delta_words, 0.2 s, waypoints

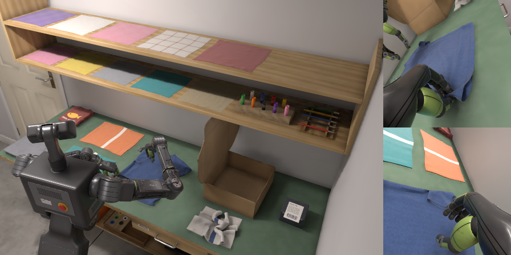R -240 1273 1477, -2 100 3, -47 -4 88, 39, tips 15 20 124, 21 74 126, 4 74 125, -13 75 122, -27 77 109. L -454 1352 1371, 10 99 -1, -99 10 -4, 0, tips 16 -42 122, 21 -56 124, 5 -57 124, -13 -54 122, -28 -55 109. Base. Camera 1384, 0 58 82, 100 0 0

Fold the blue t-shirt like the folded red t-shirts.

R left 14 down 9 away 36 tipright 1 close 1t500500500i500499500m500500500r500500500l500500500 L right 0 open 1t501490496i499507498m500502499r500500500l500499500 B500500500
